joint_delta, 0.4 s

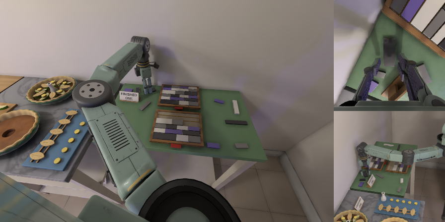R joints -66 99 93 62 81 92 46, 759 369 833, 0 0 -100, -67 -74 0, 45. Torso joints 586. Base. Head 22 48. Camera 229 29 1314, 62 25 -74, 37 -93 0

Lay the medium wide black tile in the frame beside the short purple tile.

R499491505504506491502500 B500500500
